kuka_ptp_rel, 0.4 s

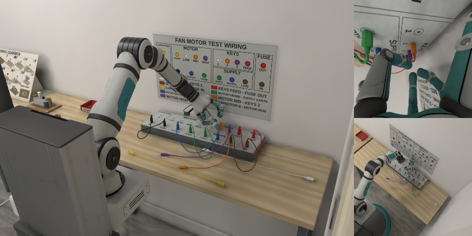R joints -7 45 86 -59 54 89, 734 -95 106, 26 -67 -70, 63 -43 65, 18, tips 0 -17 132, 120 -38 121, 10 14 132, -10 14 132, -113 -36 129. Torso joints 603. Base. Camera -489 -625 814, 75 47 -46, 50 -86 -5

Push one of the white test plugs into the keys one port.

PTP_REL {A1 4.79, A2 -4.61, A3 -2.70, A4 21.90, A5 -0.76, A6 -17.33}
GRIP(16.4)
SET_index({index_x -11.6, index_y 4.9, index_z 15.3})
